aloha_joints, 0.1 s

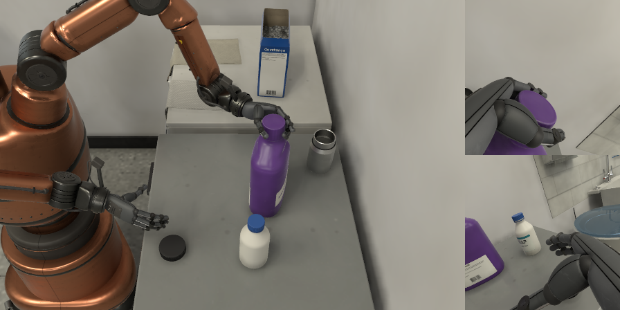R joints -18 103 45 82 -24 -22 16, 275 443 129, -50 78 -37, 84 54 -1, 81, tips 13 -19 99, 18 98 99, 3 97 101, -10 97 98. L joints 102 33 14 107 135 66 -84, 176 738 275, 96 25 -8, 25 -97 0, 43, tips 11 -11 105, 18 -76 107, 3 -58 106, -11 -65 102. Torso joints 236. Camera 953 620 1033, -68 1 -73, 1 100 1
[1.784, 0.570, 0.246, 1.873, 2.364, 1.156, -1.461, 0.54, 0.011, -0.011, 0.105, 0.018, -0.076, 0.107, 0.003, -0.058, 0.106, -0.011, -0.065, 0.102, -0.309, 1.797, 0.778, 1.431, -0.414, -0.386, 0.275, 1.00, 0.013, -0.019, 0.099, 0.018, 0.098, 0.099, 0.003, 0.097, 0.101, -0.010, 0.097, 0.098, 0.236]

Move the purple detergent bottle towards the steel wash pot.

[1.783, 0.571, 0.246, 1.877, 2.366, 1.153, -1.463, 0.96, 0.012, 0.011, 0.103, 0.018, -0.087, 0.105, 0.003, -0.088, 0.105, -0.011, -0.086, 0.102, -0.267, 1.866, 0.782, 1.432, -0.498, -0.377, 0.266, 0.99, 0.013, -0.021, 0.098, 0.018, 0.094, 0.101, 0.003, 0.095, 0.102, -0.010, 0.096, 0.099, 0.236]
